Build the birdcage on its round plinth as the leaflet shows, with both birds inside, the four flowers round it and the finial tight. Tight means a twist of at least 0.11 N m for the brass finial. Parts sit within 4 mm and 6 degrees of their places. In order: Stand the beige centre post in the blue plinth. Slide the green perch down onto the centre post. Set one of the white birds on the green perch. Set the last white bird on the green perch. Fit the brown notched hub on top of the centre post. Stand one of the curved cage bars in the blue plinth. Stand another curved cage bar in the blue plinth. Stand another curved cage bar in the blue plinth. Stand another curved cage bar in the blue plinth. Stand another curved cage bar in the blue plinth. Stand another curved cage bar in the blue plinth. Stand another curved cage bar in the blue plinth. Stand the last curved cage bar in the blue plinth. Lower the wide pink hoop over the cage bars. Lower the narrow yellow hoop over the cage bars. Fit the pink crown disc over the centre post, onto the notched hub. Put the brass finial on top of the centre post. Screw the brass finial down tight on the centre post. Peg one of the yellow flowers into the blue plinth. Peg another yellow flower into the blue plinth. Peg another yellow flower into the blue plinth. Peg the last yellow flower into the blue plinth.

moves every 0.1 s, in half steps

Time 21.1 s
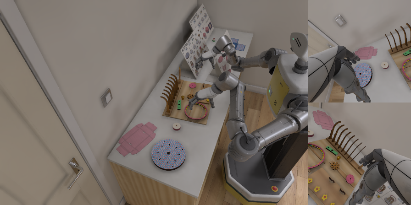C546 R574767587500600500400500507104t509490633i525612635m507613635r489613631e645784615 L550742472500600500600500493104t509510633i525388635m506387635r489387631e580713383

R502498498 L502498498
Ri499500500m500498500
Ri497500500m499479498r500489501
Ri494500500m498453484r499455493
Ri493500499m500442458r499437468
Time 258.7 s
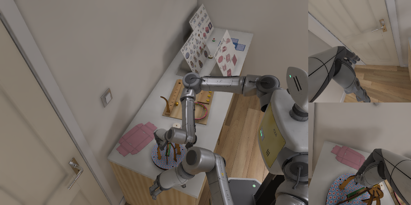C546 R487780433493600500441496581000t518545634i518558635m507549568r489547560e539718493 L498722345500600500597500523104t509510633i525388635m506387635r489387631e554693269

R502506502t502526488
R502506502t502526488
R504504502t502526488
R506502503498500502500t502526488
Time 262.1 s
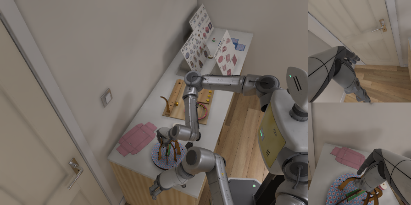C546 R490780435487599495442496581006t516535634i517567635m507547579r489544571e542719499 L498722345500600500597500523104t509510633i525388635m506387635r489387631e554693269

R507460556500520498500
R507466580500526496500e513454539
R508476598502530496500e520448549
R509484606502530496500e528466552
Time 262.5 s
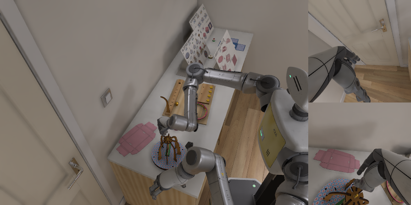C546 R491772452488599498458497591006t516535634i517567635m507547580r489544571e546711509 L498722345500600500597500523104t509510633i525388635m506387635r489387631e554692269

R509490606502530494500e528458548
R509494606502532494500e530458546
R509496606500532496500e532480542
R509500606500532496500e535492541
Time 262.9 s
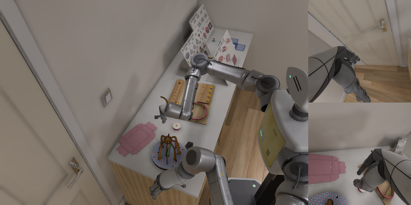C546 R492771472491600500478498598006t516535634i517567635m507547580r489544571e553704520 L498722345500600500597500523104t509510633i525388635m506387635r489387631e554692269

R509502606500532496500e531490536
R508502604500530496500
R508500604500530496500
R509500606500532496500
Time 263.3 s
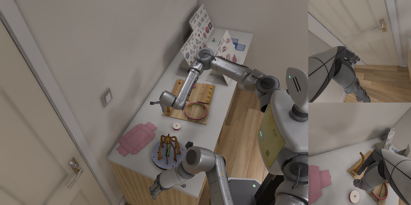C546 R494772495494600500501500600006t516535634i517567635m507547580r489544571e562702529 L498722345500600500597500523104t509510633i525388635m506387635r489387631e554693269

R510504603500532494500
R508504596500528496500
R507502586500524498500e511496511
R508504572500520498500e509494507
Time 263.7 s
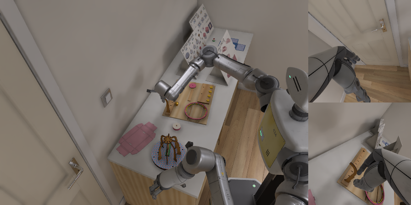C546 R496773520498600500526500596006t516535634i517567635m507547580r489544571e567701533 L498722345500600500597500523104t509510633i525388635m506387635r489387631e554693269

R507506556500514500500
R505506540502506500500
R504506526
R503504514
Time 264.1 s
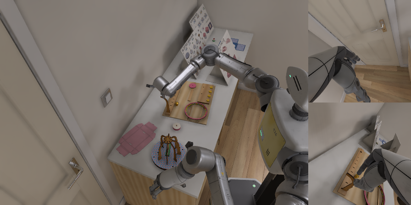C546 R496775529499600500532500595006t516535634i517567635m507547580r489544571e570701535 L498722345500600500597500523104t509510633i525388635m506387635r489387631e554693269

hold
hold
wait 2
R502498498
R502498496
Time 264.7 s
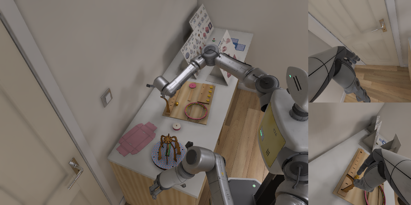C546 R497775530499600501532500595006t516535634i517567635m507547580r489544571e570701535 L498722345500600500597500523104t509510633i525388635m506387635r489387631e554693269

R502498496
hold
hold
R502514498
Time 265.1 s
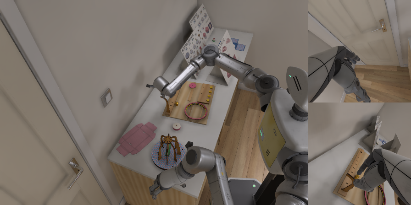C546 R496775530499600501532500595006t516535634i517567635m507547580r489544571e570701535 L498722345500600500597500523104t509510633i525388635m506387635r489387631e554693269

R502530498
R502534498
R502526500500500502500
R502514500
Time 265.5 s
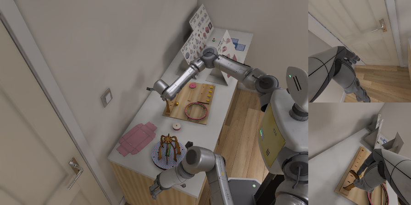C546 R496782529499600501532500595006t516535634i517567635m507547580r489544571e569705534 L498722345500600500597500523104t509510633i525388635m506387635r489387631e554693269

hold
R504498498
Rt500501500i500499500
Rt500504500i500496500
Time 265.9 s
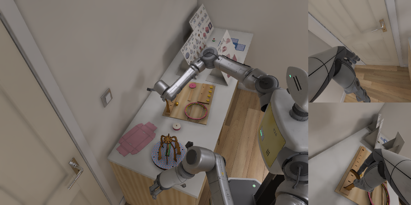C546 R496783529498600501532500595005t516535634i517567635m507547580r489544571e569705534 L498722345500600500597500523104t509510633i525388635m506387635r489387631e554693269

Ri500495500
Rt500504500i500495500
Rt501504500i501495500
Ri501495500
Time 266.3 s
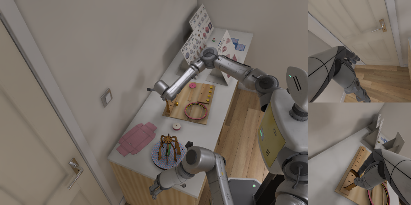C546 R496783529498600501532500595000t517540634i517561636m507547580r489544571e569705534 L498722345500600500597500523104t509510633i525388635m506387635r489387631e554693269

Rt501504500i501495500
R502498500t500499500i500497500
Rt501510497i502489496m500500499r500500499
Rt502520491i504480490m500500496r500500497
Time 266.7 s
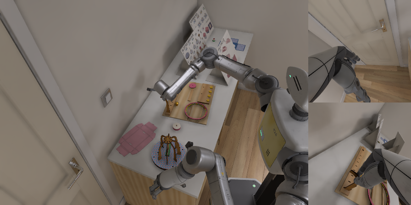C546 R496783530498600501532500595000t517541634i518557636m507547580r489544571e569705534 L498722345500600500597500523104t509510633i525388635m506387635r489387631e554693269

Rt503528487i505474486
Rt503527487i505476487m500500497r500500497
R502496498t503526488i505475487m500500497r500500497
R502490498t503526488m500500497r500500497
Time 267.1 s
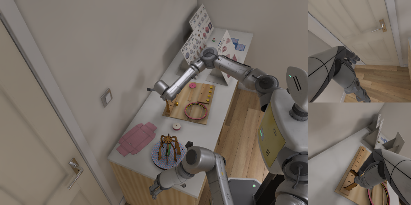C546 R496783530498600501532500595000t517543633i518557635m507547576r489544567e569705534 L498722345500600500597500523104t509510633i525388635m506387635r489387631e554693269

R502482500t503526489i505474487m500500497r500500497
R502478500t503526489m500500497r500501497
R504478500t503526488m500500497r500501497
R502480500t503526488m500500497r500501497
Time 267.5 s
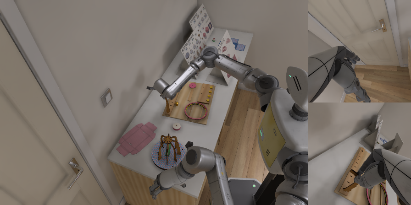C546 R496779530498600501532500595000t517543634i518557635m507547571r489545563e569704535 L498722345500600500597500523104t509510633i525388635m506387635r489387631e554693269

R502482500t503525489m500501497
R502488498t503525489r500501498
Rt503525489r499502499
Rt503525489
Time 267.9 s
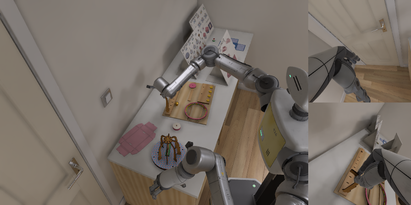C546 R496777529498600501532500595000t517543633i518557635m507548568r489547560e570703535 L498722345500600500597500523104t509510633i525388635m506387635r489387631e554693269

Rt502525489
R502496500t502525489
R495490492500498500500t502525489
R487484485500496500500t502525489
R482486481500488500500t502525489
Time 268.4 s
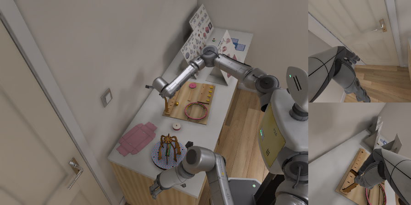C546 R494775527498600500530500596000t517543633i518557635m507548568r488547560e568702534 L498722345500600500597500523104t509510633i525388635m506387635r489387631e554693269

R482492481500478500500t502525489e487492491
R480494480500470502500t502525489
R478490476500464502500t502525489
R478492474502462502500t502525489
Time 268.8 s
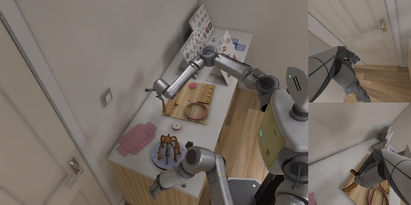C546 R489774523498600501506500600000t517543633i518557635m507548568r488547560e567701533 L498722345500600500597500523104t509510633i525388635m506387635r489387631e554693269

R476492474502462502500t502525489
R474494474500464502500t502525489
R474494474498464502500t502525489
R476494474500462502500t502525489
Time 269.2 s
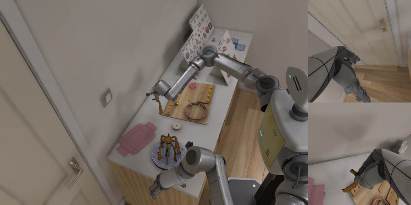C546 R482773517497600500477499597000t517543633i518557635m507548568r488547560e567700533 L498722345500600500597500523104t509510633i525388635m506387635r489387631e554693269

R476494474500462502500t502525489
R476494474498464502500t502525489e494496498
R476494474498464504500t502525489e496494500
R478494472500462504500t502525489
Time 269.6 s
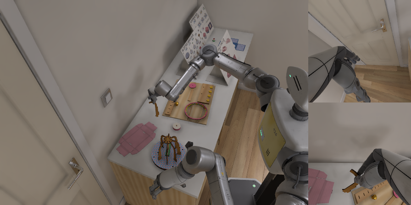C546 R477772511496600500451499587000t517543633i518557635m507548568r488547560e567699533 L498722345500600500597500523104t509510633i525388635m506387635r489387631e554692269

R479494470500462502500t502525489
R481494469498464502500t502525489
R485494467498464502500t502525489
R487494467498462502500t502525489
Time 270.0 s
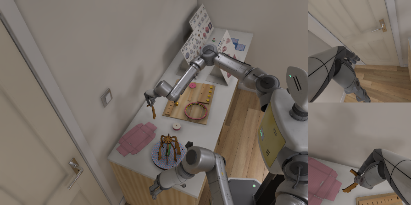C546 R472771504496600499428498570000t517543633i518557635m507548568r488547560e567699533 L498722345500600500597500523104t509510633i525388635m506387635r489387631e554692269

R489494465498462502500t502525489
R491494465498464502500t502525489e498496502
R493494464498464502500t502525489e500494502
R497494464498462502500t502525489e502496502
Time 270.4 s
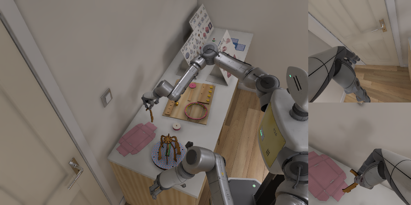C546 R470771496496600497411498546000t517543633i518557635m507548568r488547560e568698534 L498723345500600500597500523104t509510633i525388635m506387635r489387631e554692269

R499494464498462502500t502525489
R501492464498464502500t502525489
R503494462498464502500t502525489
R505496461498462502500t502525489
